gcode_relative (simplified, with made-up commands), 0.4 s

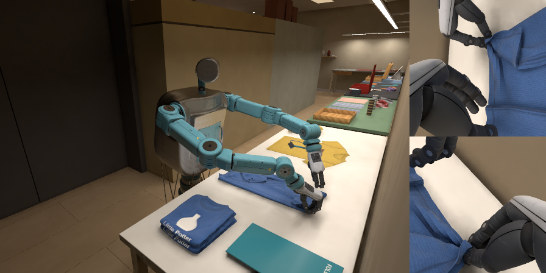R 723 -98 822, -1 14 -99, 95 32 3, 0, tips 14 40 125, 22 51 126, 6 45 124. L 701 52 868, 11 24 -96, -57 81 14, 28, tips 15 -25 124, 21 -68 125, 4 -68 126. Base. Camera 899 -950 1413, -60 73 -34, 77 63 -1

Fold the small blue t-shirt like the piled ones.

T1 G91 G1 X0.0 Y0.1 Z-0.5 A-2.6 B-0.9 C-0.4 S0.0
T2 G91 G1 X1.3 Y8.9 Z2.0 A-5.7 B1.4 C13.9 S27.7
